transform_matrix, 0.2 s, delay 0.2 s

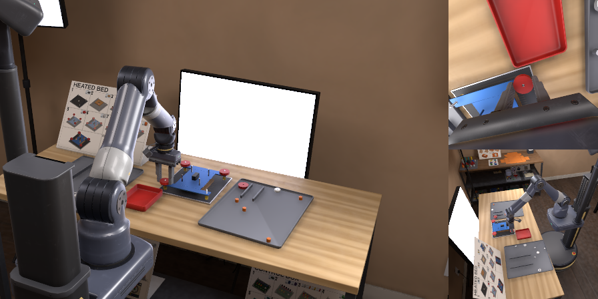R 576 84 49, -1 0 -100, 4 100 0, 38. Base. Camera -966 -744 976, 85 33 -42, 37 -93 3
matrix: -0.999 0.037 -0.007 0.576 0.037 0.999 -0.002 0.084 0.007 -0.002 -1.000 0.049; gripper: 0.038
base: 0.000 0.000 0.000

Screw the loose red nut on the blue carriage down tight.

matrix: -0.949 0.315 -0.009 0.576 0.315 0.949 0.000 0.084 0.008 -0.003 -1.000 0.049; gripper: 0.028
